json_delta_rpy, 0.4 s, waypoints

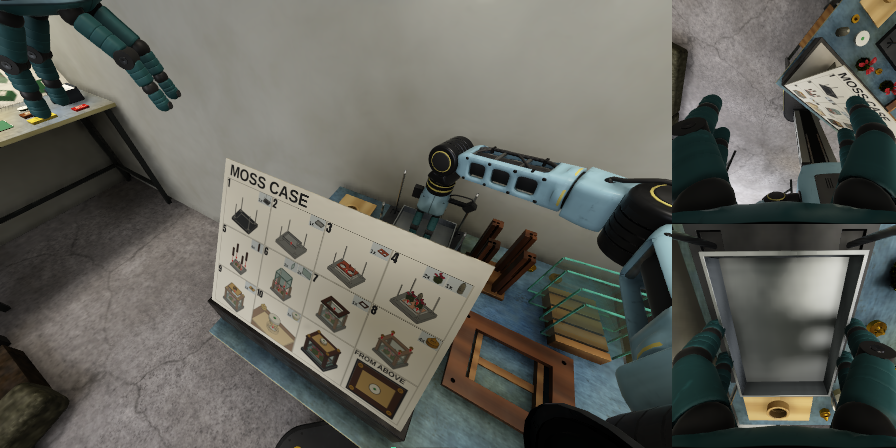R 544 -316 93, 0 -1 -100, -78 63 -1, 110, tips 19 -62 132, 19 64 132, -19 64 132, -19 -62 132. L 486 214 482, 0 0 -100, 0 -100 0, 112, tips 19 66 131, 19 -66 131, -19 -66 131, -19 66 131. Base. Head -8 48. Camera 133 -13 601, 66 -10 -74, -15 -99 0

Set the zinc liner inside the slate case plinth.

{"right": {"position": {"x": -0.7, "y": -0.2, "z": -27.9}, "rotation": {"roll": -0.1, "pitch": -0.2, "yaw": 0.1}, "grip": 0.85, "thumb": {"thumb_x": 0.0, "thumb_y": 30.2, "thumb_z": 3.7}, "index": {"index_x": 0.0, "index_y": -49.2, "index_z": 2.4}, "middle": {"middle_x": 0.0, "middle_y": -49.1, "middle_z": 2.4}, "ring": {"ring_x": 0.0, "ring_y": 47.5, "ring_z": 1.6}}, "left": {"position": {"x": 0.2, "y": -0.6, "z": -0.1}}, "base": {"forward": 0.4, "left": 0.0, "turn_left": 0.0}}
